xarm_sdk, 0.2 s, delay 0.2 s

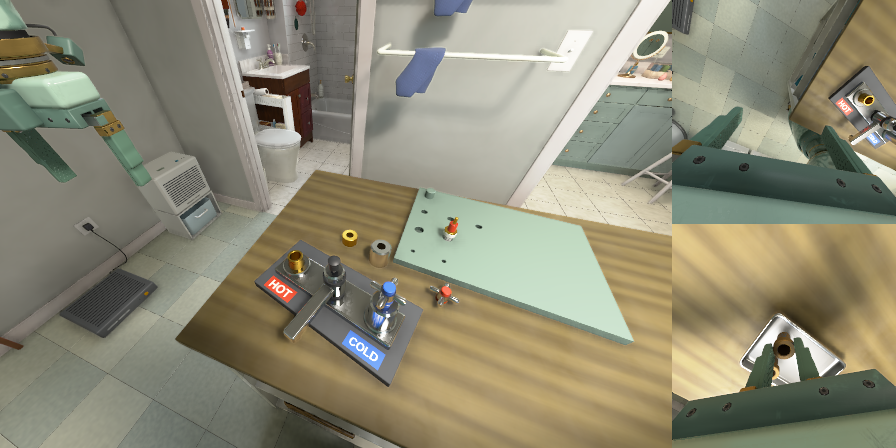R 309 -794 65, 1 0 -100, 66 -75 1, 28. L 436 368 272, 0 0 -100, 0 -100 0, 110. Base. Camera 181 7 441, 73 6 -69, 8 -100 0
right.set_servo_cartesian([309.4, -794.0, 65.3, 179.7, -0.6, 41.7])
right.set_gripper_position(216)
left.set_servo_cartesian([436.0, 368.3, 272.4, -180.0, 0.1, 0.0])
left.set_gripper_position(850)
base.move(0.0, 0.0, 0.0)

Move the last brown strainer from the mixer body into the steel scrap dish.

right.set_servo_cartesian([308.1, -793.2, 46.2, 179.9, -0.6, 41.8])
right.set_gripper_position(0)
left.set_servo_cartesian([435.9, 368.3, 272.5, -180.0, 0.0, 0.0])
base.move(-0.1, 0.0, 0.0)
